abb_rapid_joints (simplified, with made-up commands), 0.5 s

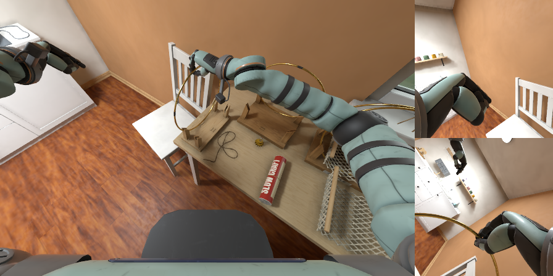R joints 68 40 -51 102 43 -35 37, 578 47 1075, 53 46 -72, 35 65 67, 0, tips 14 32 104, 17 41 105, 3 42 104. L joints 24 70 10 129 70 -89 109, 510 343 1131, 56 -35 -75, -77 -56 -31, 0, tips 18 -37 68, 15 -40 104, 5 -37 63. Torso joints 245. Base. Head 0 50. Camera 133 1 1357, 54 0 -84, 0 -100 0
T_ROB_R: MoveAbsJ [68.3,40.1,-50.9,102.2,43.2,-34.5,36.9], v10, fine, tool0;
T_ROB_R: g_MoveTo 0.0;
T_ROB_R: Set_thumb [13.5,31.7,103.8];
T_ROB_R: Set_index [17.4,41.4,105.0];
T_ROB_R: Set_middle [3.3,42.0,104.5];
T_ROB_L: MoveAbsJ [24.1,69.9,9.8,128.5,69.9,-88.7,108.8], v10, fine, tool0;
T_ROB_L: g_MoveTo 0.0;
T_ROB_L: Set_thumb [17.5,-36.9,67.6];
T_ROB_L: Set_index [14.6,-39.7,104.1];
T_ROB_L: Set_middle [4.8,-36.7,62.7];
Set_torso [244.7];
Set_base [0.0,0.0,0.0];
Set_head [0.0,50.0];

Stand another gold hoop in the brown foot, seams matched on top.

T_ROB_R: MoveAbsJ [70.3,43.1,-53.2,95.8,53.6,-24.7,35.1], v60, fine, tool0;
T_ROB_R: Set_thumb [12.5,37.7,101.8];
T_ROB_R: Set_index [16.8,37.7,103.7];
T_ROB_R: Set_middle [3.4,42.0,104.5];
T_ROB_L: Set_thumb [18.1,-37.7,67.5];
T_ROB_L: Set_index [14.2,-40.3,104.5];
T_ROB_L: Set_middle [4.8,-36.1,62.9];
